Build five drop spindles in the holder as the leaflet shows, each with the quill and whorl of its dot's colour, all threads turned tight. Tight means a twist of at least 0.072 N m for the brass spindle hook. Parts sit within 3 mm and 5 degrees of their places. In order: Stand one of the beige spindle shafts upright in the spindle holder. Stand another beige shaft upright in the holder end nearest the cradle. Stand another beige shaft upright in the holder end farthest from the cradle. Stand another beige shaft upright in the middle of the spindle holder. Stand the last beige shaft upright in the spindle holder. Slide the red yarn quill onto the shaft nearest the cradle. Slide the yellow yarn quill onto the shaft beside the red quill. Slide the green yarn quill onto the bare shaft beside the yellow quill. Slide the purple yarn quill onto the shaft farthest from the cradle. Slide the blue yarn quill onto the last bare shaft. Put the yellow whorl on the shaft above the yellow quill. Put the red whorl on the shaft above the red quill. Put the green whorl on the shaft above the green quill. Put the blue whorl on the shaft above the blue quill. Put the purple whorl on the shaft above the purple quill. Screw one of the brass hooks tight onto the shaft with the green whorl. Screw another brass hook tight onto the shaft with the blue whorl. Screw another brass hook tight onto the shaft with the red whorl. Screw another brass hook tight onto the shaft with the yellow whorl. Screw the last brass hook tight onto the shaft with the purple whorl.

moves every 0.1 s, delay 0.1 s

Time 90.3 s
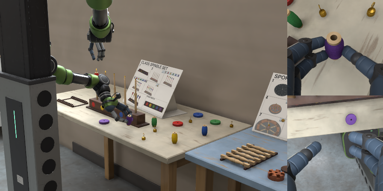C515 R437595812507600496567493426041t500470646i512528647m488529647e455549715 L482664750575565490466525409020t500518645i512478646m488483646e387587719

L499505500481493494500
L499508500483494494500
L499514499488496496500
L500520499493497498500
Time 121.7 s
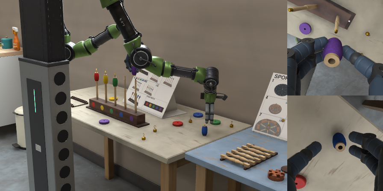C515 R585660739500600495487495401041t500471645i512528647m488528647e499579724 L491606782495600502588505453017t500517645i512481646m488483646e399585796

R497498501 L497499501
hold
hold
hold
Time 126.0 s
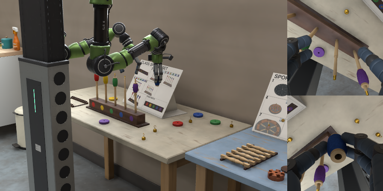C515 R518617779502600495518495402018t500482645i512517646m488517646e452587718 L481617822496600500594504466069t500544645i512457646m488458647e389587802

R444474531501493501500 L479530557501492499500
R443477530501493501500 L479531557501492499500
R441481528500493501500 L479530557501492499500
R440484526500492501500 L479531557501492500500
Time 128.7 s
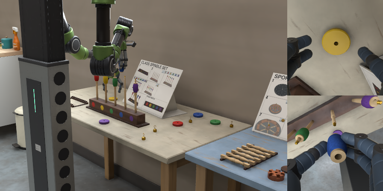C515 R472605801502600495537494407018t500482645i512517646m488517646e457587713 L450667904498600500600502504069t500544645i512457646m488458647e396580832

L500499498
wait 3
R508507501500499499500 L501506497500496500500
R514514503500499498500 L502513494500493500500
R514517503500499498500 L502522493500492500500
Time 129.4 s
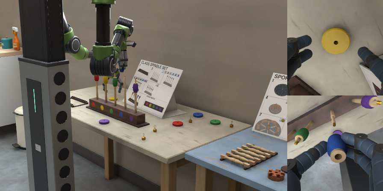C515 R473606801502600495537494407018t500482645i512517646m488517646e457587713 L450667903498600500600502505069t500544645i512457646m488458647e396580831

R507515502 L502526495t500496500i500505500m500504500
R502514500 L500524497501497500500t500488500i500512500m500512500
R499515499 L499518498t500488500i500512500m500512500
R499523498 L499510499t500496500i500503500m500503500
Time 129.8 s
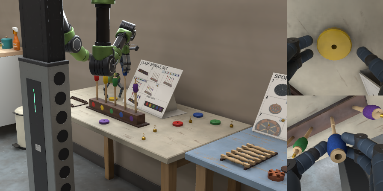C515 R476611802504600494538493408018t500482645i512517646m488517646e456587713 L451675902498600499599502512061t500540645i512462646m488461647e398579833

R499530499 Lt500491498i500506499m500506499
R500536499 Lt500486497i500510498m500511498
R500536499 Lt500485497i500511498m500512498
R500531499 Lt500485497i500513498m500514498
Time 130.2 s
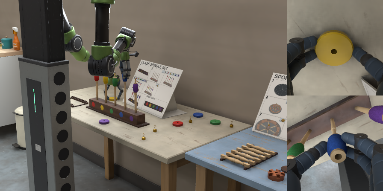C515 R476621802504600494538493408018t500482645i512517646m488517646e455587710 L451678902498600500599502513050t500534645i512467646m488466646e398578834

R499523499
R499513499
hold
hold
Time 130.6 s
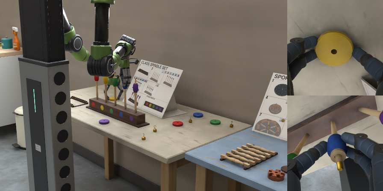C515 R476630802504600494538493408018t500482645i512517646m488517646e455586708 L451678902498600500599502513049t500533645i512467646m488466647e398578834

Ri500487495
hold
Rt500509497i500490497m500492498 L499497499
Rt500503499i500497499m500497499 L500486498
Rt500499500i500501500m500501500 L500473497
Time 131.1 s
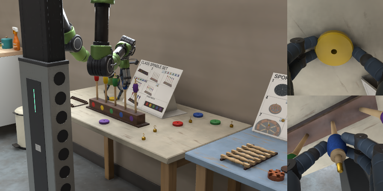C515 R476630802504600495538493408018t500482645i512517646m488517646e454586707 L451678902498600500599502513049t500533645i512467646m488466647e398579834

Rt500498500i500502500m500502500 L500457491500503500500
Rt500497500i500503500m500503500 L498447482500505500500
Rt500496500i500504500m500504500 L497442473500508500500
R500497499t500492500i500508500m500507500 L497442466500510500500
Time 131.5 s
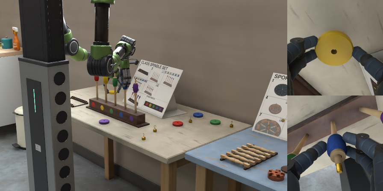C515 R476631802504600494538493408024t500479645i512520647m488520646e454586707 L451663898498600500600502509049t500533645i512467646m488466647e394582826

R500487499 L497443462499512500500
R500474499 L497444459499513500500
R500460499i500502500m500502500 L497446458499514500500
R502454500t500496501i500504500m500505500 L497447456499514501500
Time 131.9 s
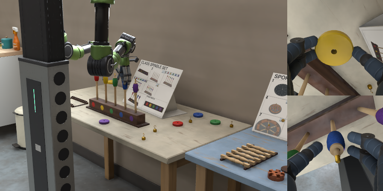C515 R476625802504600495538494408037t500472645i512527647m488526646e455586708 L450644885498600501600502495049t500533645i512467646m488466647e388586814

R515459503500496500500t500488501i500512500m500513500 L497449455499514501500
R530472505500493501500t500485500i500515500m500516500 L497450454499515501500
R545494505500489501500t500488500 L497452452499515500500
R553513502500487501500 L496454450499516500500
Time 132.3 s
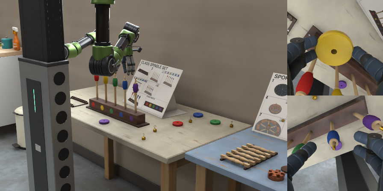C515 R482612803504600495543494410061t500460646i512538647m488538647e456587715 L449626870498600501598502478049t500533645i512467646m488466647e384587806

R555526496500486501500t500497500i500503500 L494459446499517500500
R554532490501486501500 L492464443499517500500
R551535484501486501500 L488473439499518500500
R550537481501486500500 L485482438499518500500
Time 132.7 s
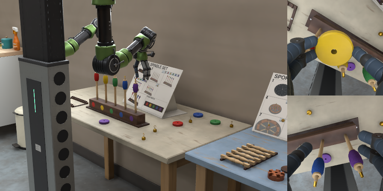C515 R502621802503600496557495418069t500456645i512542647m488543646e459588723 L447612852498600501591502460049t500533645i512467646m488466647e379588799

R548538479501486500500 L483492441499517500500
R547538479501486500500 L485499447499515500500
R547539478500486500500 L488506461499511500500
R547539478500487500500 L492509474500507500500
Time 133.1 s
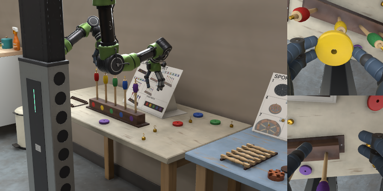C515 R519635796502600498570497429070t500456645i512542647m488543646e464588727 L442609832498600501582502443049t500533645i512467646m488466647e370587791

R546539478500487500500 L496508487
R545540478501487500500
R545540478501487500500 L499501498499501500500
R543540478501487500500
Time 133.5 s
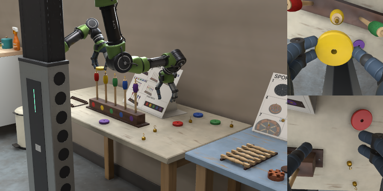C515 R535649788501600499581498441070t500456645i512542647m488543646e474586733 L441612827498600502579502439049t500533645i512467646m488466647e364586787

R538538480500489500500
R530534484500491500500
R520528490500494499500
R510521494500496499500
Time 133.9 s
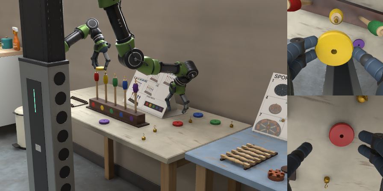C515 R548662782501600499588499452070t500456645i512542647m488543646e487582737 L441612827498600501579502439049t500533645i512467646m488466647e365586787

R503512497
hold
hold
hold
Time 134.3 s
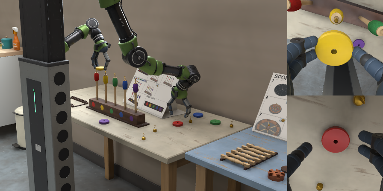C515 R550667781501600500589499454070t500456645i512542647m488543646e492581739 L441612827498600501579502439049t500533645i512467646m488466647e365586787

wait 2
L499500500
R499499501
hold
L499500500
hold
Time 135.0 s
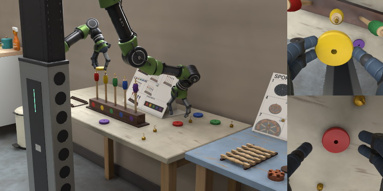C515 R550667781501600499589499454070t500456645i512542647m488543646e492581739 L441612827498600501579502439049t500533645i512467646m488466647e365586787

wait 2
R496507494 L504500507
R493515489 L510501514
R493524488 L515503520
R495526492t500504500i500496500m500496500 L515505520501500500500
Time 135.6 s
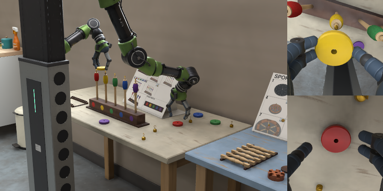C515 R549670779501600499589499454070t500456645i512542647m488543646e491581738 L443612830498600501579502439049t500533645i512467646m488466647e367586789

R498523496t500512500i500488500m500488500 L510508514
R498517498t500512500m500488500 L504510506
Rt500503500i500498500m500498500 L500511501
Rt500507499i500495499m500495500 L498512499
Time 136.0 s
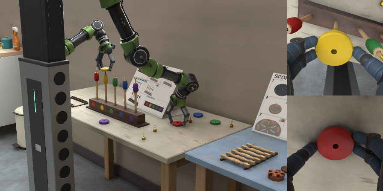C515 R548678778501600499589499454052t500465646i512534647m488534647e494580739 L447615835498600501579503439049t500533645i512467646m488466647e371587792

Rt500513497i500490498m500491498 L498513499
R499500499t500516496i500487497m500488498 L499513499
Rt500514497m500488498 L499510500
Rt500515497i500486498m500487498
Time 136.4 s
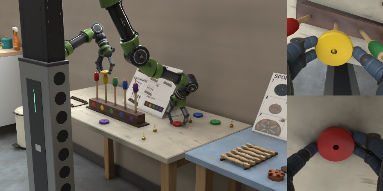C515 R548678778501600500589499454050t500467645i512534646m488533646e494580739 L447620835498600502579503439049t500533645i512467646m488466647e370587791

hold
hold
R499486500 Lt500489498i500509498m500510498
R496473501 Lt500496500i500503500m500504500
R481464504 Lt500501500i500499500m500499500
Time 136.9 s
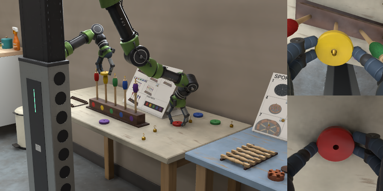C515 R548677778501600499589499454049t500467645i512533647m488533646e494580739 L447621835498600502579503439049t500533645i512467646m488466647e370587791

R464464508 Lt500502500i500498500m500498500
R451472511 Lt500503500i500497500m500497500
R448481513 L499497499t500504500i500496500m500496500
R456490511 L499487500t500507500i500493500m500493500
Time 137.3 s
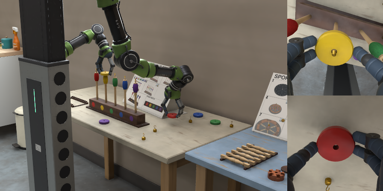C515 R539666780502600500589498454049t500467645i512533647m488533646e480585734 L447621835498600502579503439054t500536645i512465646m488464647e370587791

R467494508 L499476498t500504500i500496500m500497500
R482497504 L492472488500504500500t500505500i500495500m500496500
L484477475500508500500
L475494462500512501500
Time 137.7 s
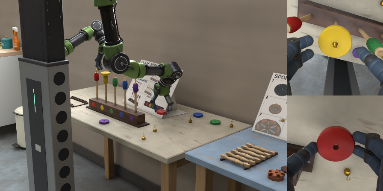C515 R526663783502600499589498454049t500467645i512533647m488533646e470587730 L446614834498600502578502438065t500541645i512460646m488460647e371587792

L472512455500515500500
L473530453500516500500
L477539456500516500500
L481546459499516500500
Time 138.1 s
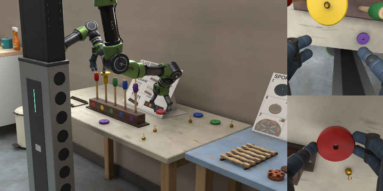C515 R526663783501600499589498454049t500467645i512533647m488533646e470587730 L438616820499600503567503426069t500544645i512458646m488458647e359585785

L484548461499516500500
L485550461499515500500
L485550461499515499500
L485550462499514499500
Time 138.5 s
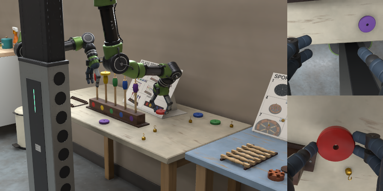C515 R526663783501600499589499454049t500467645i512533647m488533646e470587730 L432633806498600502552503414069t500544645i512458646m488458647e346580783

L485550462499514499500
L485550463500514500500
L486548465500514499500
L488543469500512499500
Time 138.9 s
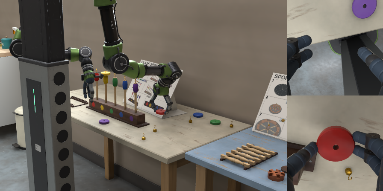C515 R526663783501600499589498454049t500467645i512533647m488533646e470587730 L427650793499600502536502407069t500544645i512458646m488458647e339578790

L490537474499510499500
L493527480499507500500
L495518486499505500500
L496509492
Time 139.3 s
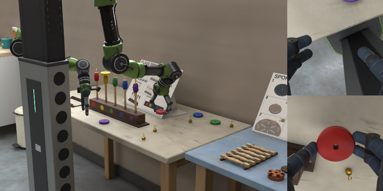C515 R526663783501600499589498454049t500467645i512533647m488533646e470587730 L424664783500600502524502403069t500544645i512458646m488458647e339579798

hold
hold
hold
hold
